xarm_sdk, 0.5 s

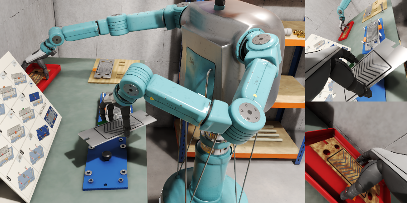R 707 -493 18, 4 3 -100, 93 -37 3, 93, tips 15 -8 124, 21 101 125, 4 99 125. L 545 170 122, 1 -2 -100, -27 96 -2, 83, tips 15 6 124, 23 -84 125, 6 -100 125. Base. Camera 799 901 635, -40 -78 -49, -90 43 5
right.set_servo_cartesian([706.7, -492.8, 17.6, 178.3, -2.7, 68.2])
right.set_gripper_position(822)
right.move_thumb(15.5, -7.7, 123.8)
right.move_index(20.7, 101.2, 124.8)
right.move_middle(4.3, 99.2, 125.4)
left.set_servo_cartesian([544.7, 170.2, 121.9, -178.8, 0.3, -164.2])
left.set_gripper_position(736)
left.move_thumb(15.4, 6.3, 124.3)
left.move_index(23.3, -83.9, 125.3)
left.move_middle(6.3, -99.9, 125.5)
base.move(0.0, 0.0, 0.0)

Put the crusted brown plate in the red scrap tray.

right.set_servo_cartesian([706.3, -492.7, 15.8, 178.6, -2.7, 68.2])
right.set_gripper_position(850)
right.move_thumb(15.5, -13.7, 122.8)
right.move_index(20.9, 106.5, 123.7)
right.move_middle(4.2, 107.7, 125.5)
left.set_servo_cartesian([544.9, 169.9, 122.3, -178.9, 0.3, -164.2])
left.set_gripper_position(605)
left.move_thumb(15.9, -9.9, 126.4)
left.move_index(23.1, -76.7, 124.9)
left.move_middle(6.2, -91.1, 125.6)
base.move(0.1, 0.1, 0.0)
